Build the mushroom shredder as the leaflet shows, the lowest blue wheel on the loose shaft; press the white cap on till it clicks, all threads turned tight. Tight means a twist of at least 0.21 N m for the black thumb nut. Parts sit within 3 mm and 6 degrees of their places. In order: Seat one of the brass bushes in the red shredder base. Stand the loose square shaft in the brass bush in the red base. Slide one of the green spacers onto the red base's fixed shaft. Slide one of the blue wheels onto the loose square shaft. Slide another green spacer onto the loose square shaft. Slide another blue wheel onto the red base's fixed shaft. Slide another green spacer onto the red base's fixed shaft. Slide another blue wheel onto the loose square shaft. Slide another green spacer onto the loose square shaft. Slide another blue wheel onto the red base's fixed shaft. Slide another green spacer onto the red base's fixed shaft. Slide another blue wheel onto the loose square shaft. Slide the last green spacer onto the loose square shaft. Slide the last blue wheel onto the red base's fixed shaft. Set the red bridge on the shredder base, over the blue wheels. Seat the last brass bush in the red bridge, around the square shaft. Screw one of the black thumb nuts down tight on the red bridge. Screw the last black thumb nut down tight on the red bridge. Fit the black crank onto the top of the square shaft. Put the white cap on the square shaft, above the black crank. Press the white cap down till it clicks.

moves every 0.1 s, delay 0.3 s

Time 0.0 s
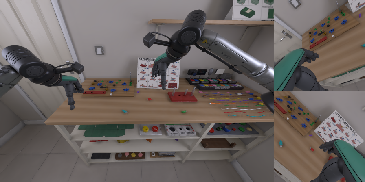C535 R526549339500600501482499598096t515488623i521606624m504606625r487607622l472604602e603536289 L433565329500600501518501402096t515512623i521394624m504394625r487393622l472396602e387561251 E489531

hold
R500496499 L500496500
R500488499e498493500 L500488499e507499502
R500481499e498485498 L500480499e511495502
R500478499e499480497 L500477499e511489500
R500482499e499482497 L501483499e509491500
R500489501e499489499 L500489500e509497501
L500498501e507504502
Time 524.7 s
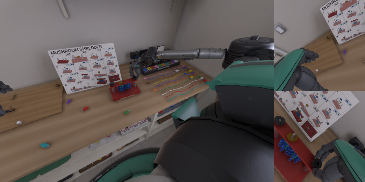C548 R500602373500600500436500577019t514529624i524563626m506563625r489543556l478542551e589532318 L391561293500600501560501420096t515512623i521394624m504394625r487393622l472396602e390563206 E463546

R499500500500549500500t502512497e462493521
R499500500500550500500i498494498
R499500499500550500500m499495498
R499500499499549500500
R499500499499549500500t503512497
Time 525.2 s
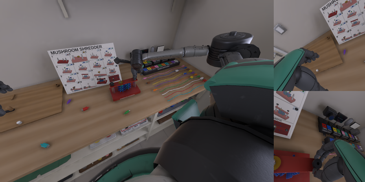C548 R500602373500600500513500599020t514528624i525563625m507563625r489543556l478542551e576531326 L391560293500600501560501420096t515512623i521394624m504394625r487393622l472396602e389563206 E463546

R499500499499548500500i499494499
R499499499499533500500
R499499499499514500500
R499500499
hold
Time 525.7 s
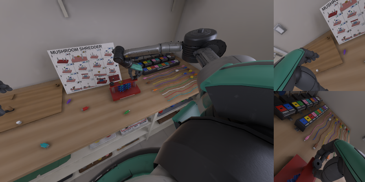C548 R500602373500600501587500550020t514528624i524564625m506563625r489543556l478542551e555532333 L391560293500600501560501420096t515512623i521394624m504394625r487393622l472396602e390563206 E463546

hold
R499499499499506500500
R499499499499514500500e489497501
R499500499500528501500e480489501
R499499499500541501500e471487501
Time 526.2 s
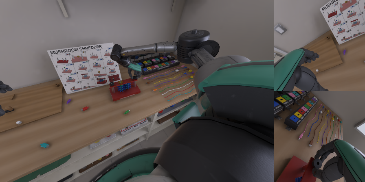C548 R500602373500600500592500538020t515529624i524564626m506563625r489543556l478542551e552533334 L391560293500600501560501420096t515512623i521394624m504394625r487393622l472396602e389563206 E463546

R499498499500547500500e472491499
R498498499499548500500t500511497
R499499499499549501500e482508500
R499499499500549501500
R500499499500548501500
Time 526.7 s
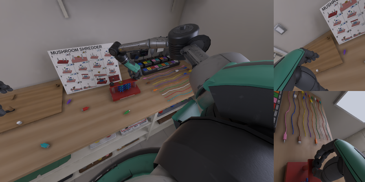C548 R500602373500600500598500481020t516529624i524565626m506563625r489543556l478542551e541529334 L391561293500600501560501420096t515512623i521394624m504394625r487393622l472396602e390563206 E463546

R500499498499548501500
R500499498499549500500
R500499499499548500500
R500498499500532501500
R500498498500512501500
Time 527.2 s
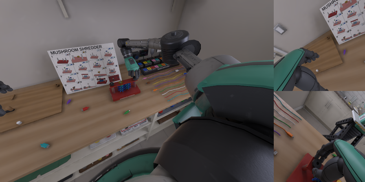C548 R500602373500600500545500410020t515528624i524564626m506562625r489543556l478542551e537534333 L391561293500600501560501420096t515512623i521394624m504394625r487393622l472396602e390563206 E463546

hold
R499499499500500500500
hold
Rt501511498i499496499m500497499
R500498499501497500500t500505499i500498499m500499499
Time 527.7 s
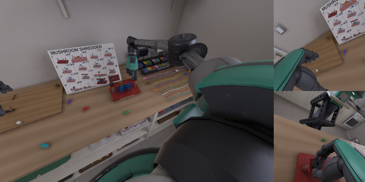C548 R500602373500600500498500400020t514527624i524563626m506562625r489543556l478542551e543536334 L391561293500600501560500420096t515512623i521394624m504394625r487393622l472396602e389563206 E463546

R500497500501494500500t500499500i500501500m500501500
R500497500500491500500i500501500m500501500
R500498500500489500500t500498500i500501500m500502500
R500500500501476500500t500498500i500502500m500502500
R500500499501459500500t500496500i500505500m500505500
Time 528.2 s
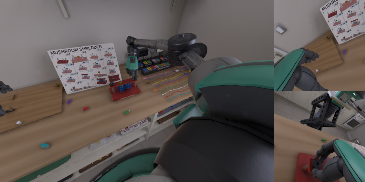C548 R500602373500600500501500400022t514526625i524564626m506563625r489543556l478542551e543536334 L391561293500600501560500420096t515512623i521394624m504394625r487393622l472396602e389563206 E463546

R499499499501450500500i500507500m500507500r500499504l500499501
R500499500501448500500l500499504
R500500500501447499500i500502500r500498507l500498504e502485500
R501499500501447499500t501500500l501498506
R501499499500448499500r500501503
